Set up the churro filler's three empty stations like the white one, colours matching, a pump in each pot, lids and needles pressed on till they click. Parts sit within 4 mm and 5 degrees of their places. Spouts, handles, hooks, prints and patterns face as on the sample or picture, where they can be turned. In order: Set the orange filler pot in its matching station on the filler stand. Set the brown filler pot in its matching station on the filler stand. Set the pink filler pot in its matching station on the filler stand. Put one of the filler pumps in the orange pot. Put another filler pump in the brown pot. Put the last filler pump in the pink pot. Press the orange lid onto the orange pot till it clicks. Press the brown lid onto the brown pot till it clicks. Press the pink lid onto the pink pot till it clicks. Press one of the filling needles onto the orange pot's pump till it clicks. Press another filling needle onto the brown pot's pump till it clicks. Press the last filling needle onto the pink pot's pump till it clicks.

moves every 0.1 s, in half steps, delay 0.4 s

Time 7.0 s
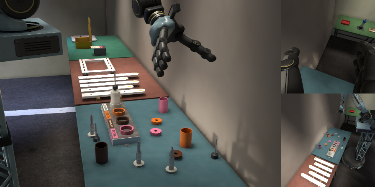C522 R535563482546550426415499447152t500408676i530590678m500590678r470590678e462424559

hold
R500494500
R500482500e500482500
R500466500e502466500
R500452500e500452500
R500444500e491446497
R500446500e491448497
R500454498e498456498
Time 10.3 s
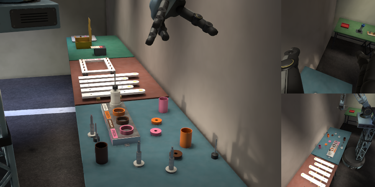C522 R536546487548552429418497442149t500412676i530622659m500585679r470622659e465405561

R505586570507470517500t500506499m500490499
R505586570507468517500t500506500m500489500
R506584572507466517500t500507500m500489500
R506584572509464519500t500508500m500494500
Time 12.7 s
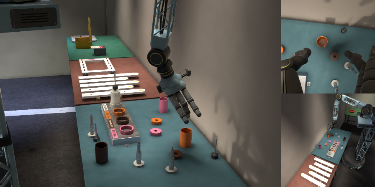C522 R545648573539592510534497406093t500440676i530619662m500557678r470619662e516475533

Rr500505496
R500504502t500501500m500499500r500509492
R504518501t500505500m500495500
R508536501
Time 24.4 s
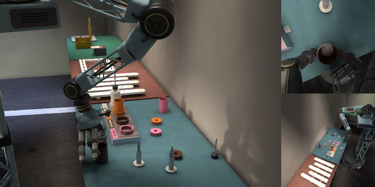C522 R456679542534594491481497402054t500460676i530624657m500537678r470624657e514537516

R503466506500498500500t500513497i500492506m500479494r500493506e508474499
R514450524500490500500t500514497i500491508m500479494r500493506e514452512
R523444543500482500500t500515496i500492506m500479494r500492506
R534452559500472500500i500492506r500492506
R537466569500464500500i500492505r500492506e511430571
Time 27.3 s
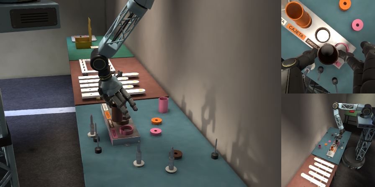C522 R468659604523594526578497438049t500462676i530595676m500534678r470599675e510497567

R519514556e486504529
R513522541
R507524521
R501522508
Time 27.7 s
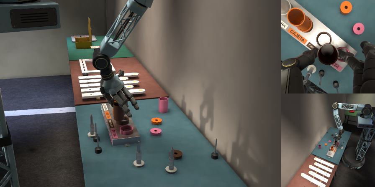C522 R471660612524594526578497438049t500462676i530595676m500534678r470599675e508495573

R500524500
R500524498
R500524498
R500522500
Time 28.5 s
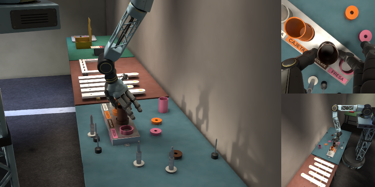C522 R473669620523594526578497438049t500462676i530595676m500534678r470599675e506503577

R500500498t500504499m500494499
Rt500499500m500500501r500501500
Rm500501500r500501500
R500498500t500499500
R500496500t500499500m500501500
R502490502t500497500m500502500
R505482505t500493500i500510495m500507500r500508495e505484495
R515466516t500490500i500517491m500510500r500514491
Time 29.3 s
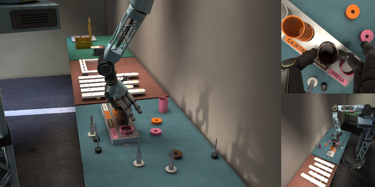C522 R473670620524594526578497438053t500461676i530595676m500537678r470599675e506503577

R525454526t500489500i500521487m500512500r500515490
R546456547i500518487r500515489
R563468565502502500500r500513490e485448523
R577484577i500508493r500510492e482470527
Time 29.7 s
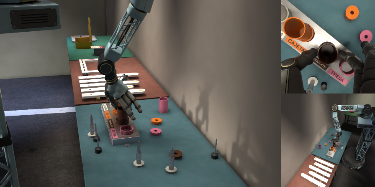C522 R475666621524594526578497438064t500455676i530603672m500542678r470605671e506499576

R581498576502502498500i500505496e481486531
R583506578502502498500e479498534
R579510578504504497500
R581512576
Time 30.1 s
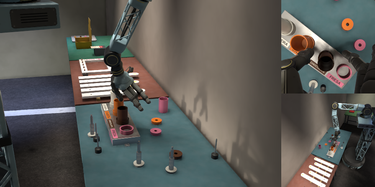C522 R484659631524593526578498437079t500448676i530620661m500550678r470621660e503489581

R581512576504502497500
R581512576502502498500
R579516572502504498500e464526550
R574520569e458536555
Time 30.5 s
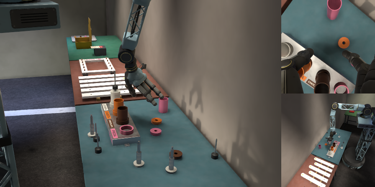C522 R501661647526593527576498436079t500448676i530624657m500550678r470624657e498490589

R566526560502502498500i500500499e454542556
R550526547e457540549
R531526527i500501499
R514518510
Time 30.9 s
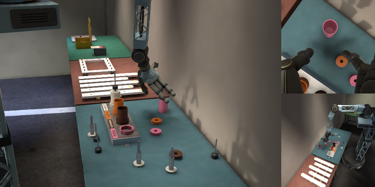C522 R518664663527592528575498434079t500448676i530624657m500550678r470624657e490495600

R506506501
hold
hold
R505510507500502498500t500502500m500498500
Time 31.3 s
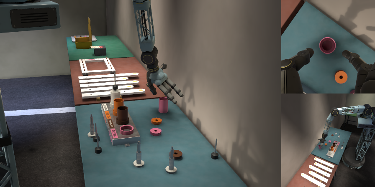C522 R527669672527592529575498434079t500448676i530625656m500550678r470624657e483502608

R510522513t500505500m500495500
R511534516
R510538515t500505500m500495500
R505534507t500505500m500495500
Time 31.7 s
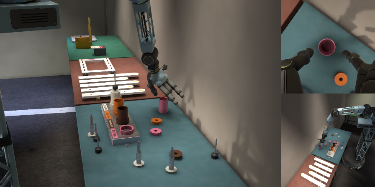C522 R528670672528592529575498434079t500448676i530625657m500550678r470624657e482503609

R502524502t500505500m500495500
R502512500t500505500m500495500
Rt500505500m500495500
Rt500505500m500495500
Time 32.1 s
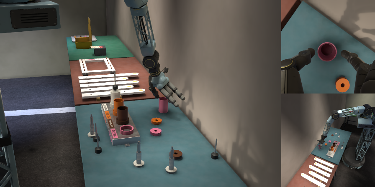C522 R529677675528592528575498433068t500453676i530625657m500545678r470624657e476511614

Rt500505500m500495500
Rt500505500m500495500
Rt500505500m500495500
R500498498t500502499m500496499
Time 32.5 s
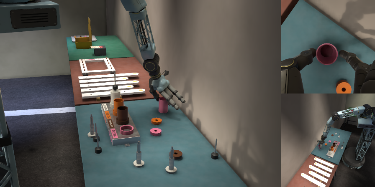C522 R530678675528592528574498433059t500457676i530625657m500540678r470624657e476513614

R494488491t500507498i500495504m500488497r500496503
R487474480t500512497i500493506m500480494r500493506
R473466458502502498500t500514497i500493506m500479494r500492506e564452443
R459466436t500514497i500492506m500479494r500492506e575448425
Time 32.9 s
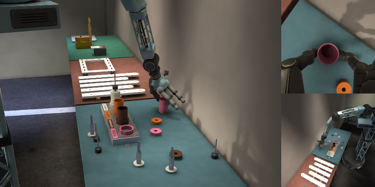C522 R530678675529592528574498433052t500461676i530625657m500536679r470624657e476513613

R446470418500504500500i500492506r500492506e577454415
R443472408500506502500t500514497i500492506r500492505
R438476403500506502500i500492505r500492505
R438476403500506502500i500492505r500492505
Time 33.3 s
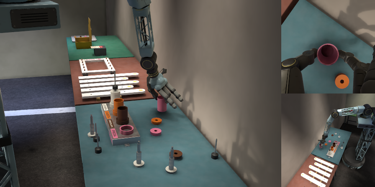C522 R523672665530591528574496432049t500462676i530616664m500534678r470615665e487504603

R437478401500508502500i500492505r500492505
R439478400500508502500i500492505r500492505e541486429
R439480398500508502500i500492504r500491504e539494427
R439480398500506502500e534494432
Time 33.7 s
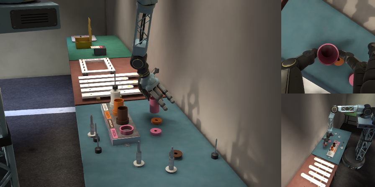C522 R511667645531591527570497429049t500462676i530606671m500534678r470605671e500497587

R442482402500506500500e527498441
R448482413498506500500i500497501r500499501e522500448
R459488432e516500461
R472492450e510500474
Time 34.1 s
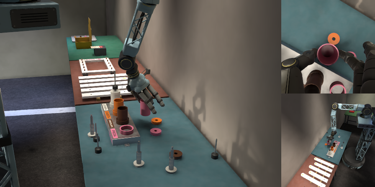C522 R500663627532591526567498426049t500462676i530598675m500534678r470596675e508495572

R486496474e503500491
R492500491e501502496
R500502500500500500500
hold
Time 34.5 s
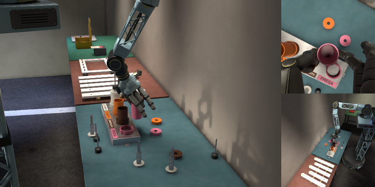C522 R491660612533591525565497424049t500462676i530595676m500534678r470595676e512495563

hold
R492500485
R483500468500500502500
R476500451
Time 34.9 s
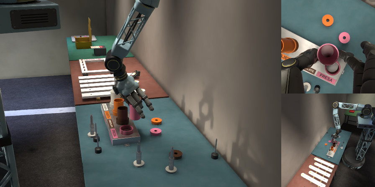C522 R490660611533591525565497424049t500462676i530595676m500534678r470595676e512495562

R471500444501500504500
R471504446e516518459
R474506452
R480510461498500502500e524554397
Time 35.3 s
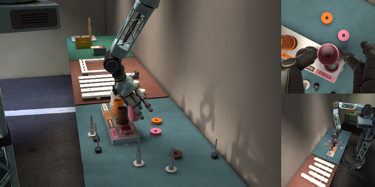C522 R487660604532592525565498424049t500462676i530595676m500534678r470595676e513496559

R488518474e524568383
R495524481e516568396
R497522492502500500500e506552436
R498520502e501542457
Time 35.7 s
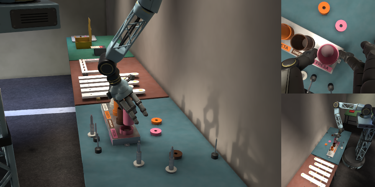C522 R482661596531592524565498424049t500462676i530595676m500534678r470595676e516501548

R498522502e499542466
R502522498e498542460
R502524498e497544456
R502518500e496536464
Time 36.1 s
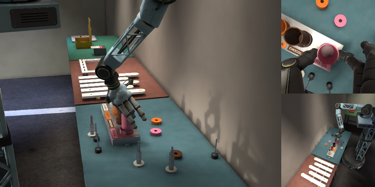C522 R481666594530592524565499424049t500462676i530595676m500534678r470595676e518513532

R500510500e497520484
Re499506494
hold
hold
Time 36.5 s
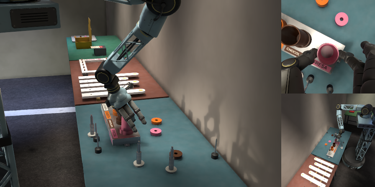C522 R481671594530592524565499424049t500462676i530595676m500534678r470595676e518521525

R500500500t500508499m500489498
R500498500t500501500m500499500
Rt500499500m500501500
hold
Rt500499500m500500499
R500498500t500499500m500501500
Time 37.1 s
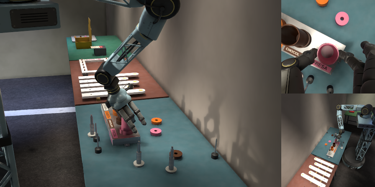C522 R481670594530592525565499424050t500461676i530595676m500535678r470595676e517521524

R500492500t500496500m500504500
R500484500t500494500i500514493m500506500r500514492
R496470501i500520489m500505500r500517491e504476499
R486458502500498500500t500497500i500522486r500517490e504470501
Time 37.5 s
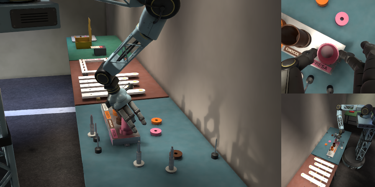C522 R481670594530592524565499424053t500460676i530595676m500537678r470595676e518521524

R460456504498494500500t500499500i500515489r500516489e503476516
R431464509498490498500i500511491r500512490e500494536
R409480515496486499500r500510492e492522552
R399494516496484499500i500504497e489538558
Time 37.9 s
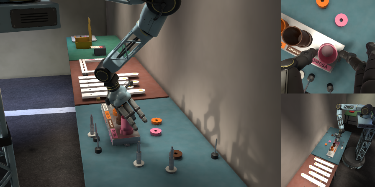C522 R479664594530592525566499425064t500455676i530615665m500542678r470612667e518517524

R397504515496484499500i500502498e485548567
R397510513496484499500e479556570
R405510513498486498500e478552566
R417510513498488500500e475546561
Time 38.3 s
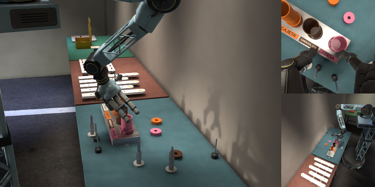C522 R461660597528593525573496432064t500455676i530624657m500542678r470624657e517519533

R435508509e477524571
R454506505e479504572
R476502504500498500500e486496549
hold
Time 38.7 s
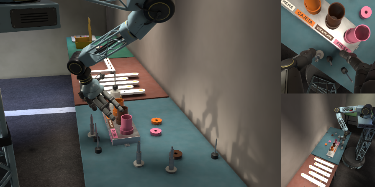C522 R442662599526593526579494439064t500455676i530624657m500542678r470624657e513530547

hold
hold
R498504498t500502500m500499500
R497508496t500505500m500495500
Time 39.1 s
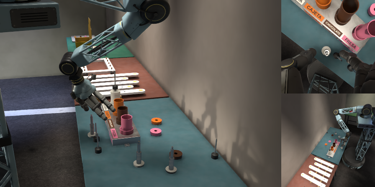C522 R438662600526593526580494440064t500455676i530624657m500542678r470624657e510530557

R497508496
R499508496t500505500m500495500
R499508496t500505500m500495500
R499508496t500505500
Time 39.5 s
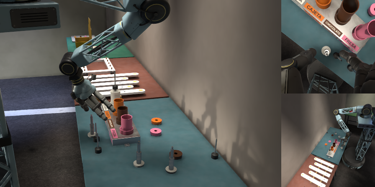C522 R438663600526593526580494440061t500456676i530624657m500541678r470624657e510531557

R497508496t500505500m500496500
R497508496498502500500t500505500m500496500
R497508496t500505500m500496500
R497510496t500505500m500496500
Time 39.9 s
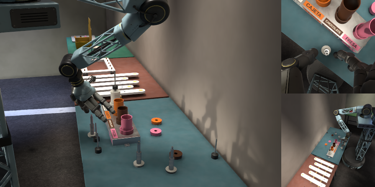C522 R437665599526593526580495440049t500462676i530624657m500535678r470624657e509532557

R497510496t500505500m500496500e493492530
R497510496t500505500m500496500e485478559
R498510498t500505500m500496500e477464583
R498510498t500505500m500496500e470460592
